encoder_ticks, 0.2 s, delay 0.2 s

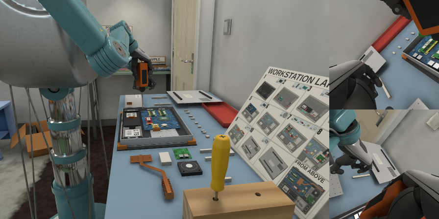R joints 37 2 -75 108 6 -88 51, 327 109 185, 0 1 -100, 86 50 1, 36, tips 16 20 124, 21 71 125, 4 71 125. L joints -9 41 -25 122 8 -60 39, 346 246 89, 0 -1 -100, -100 8 0, 28, tips 16 -17 107, 16 -77 107, 6 -44 74. Torso joints 465. Base. Camera 267 -908 348, 15 94 -30, 99 -16 0
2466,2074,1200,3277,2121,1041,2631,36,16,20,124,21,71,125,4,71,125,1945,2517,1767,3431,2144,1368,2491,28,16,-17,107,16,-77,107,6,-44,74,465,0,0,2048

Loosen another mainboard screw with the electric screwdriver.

2458,2078,1192,3263,2108,1063,2633,21,17,49,116,20,51,119,4,61,122,1945,2517,1767,3431,2143,1368,2492,28,16,-17,107,16,-76,108,6,-44,74,465,0,0,2048
